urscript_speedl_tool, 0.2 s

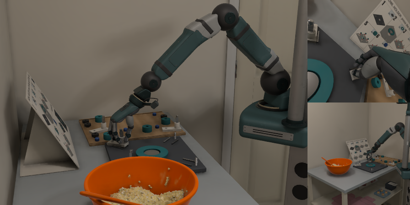R -117 551 1390, 0 100 0, -97 0 -25, 10, tips 16 35 124, 24 57 125, 6 61 125. Base. Camera 606, 0 28 96, 100 0 0

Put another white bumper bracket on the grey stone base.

speedl(in_tool([0.004, 0.000, -0.002, 0.00, 0.00, 0.00]), a=5)
rq_move(255)
set_thumb([0.000, 0.000, 0.000])
set_index([0.003, -0.006, 0.000])
set_middle([-0.002, -0.005, -0.001])
set_base([0.000, 0.000, 0.00])
